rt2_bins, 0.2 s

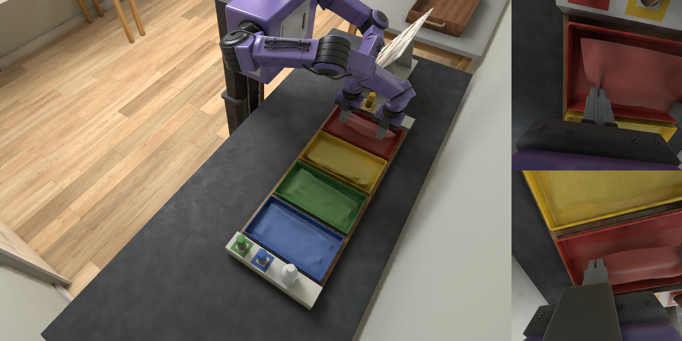R 539 11 882, 0 0 -100, -100 3 0, 2. L 382 17 882, 0 0 -100, 100 -3 0, 2. Base. Camera 600 -894 1800, -33 45 -83, 82 57 -3

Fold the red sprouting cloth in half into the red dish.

0 126 125 125 128 128 128 255 127 124 123 128 128 128 255 128 128 128
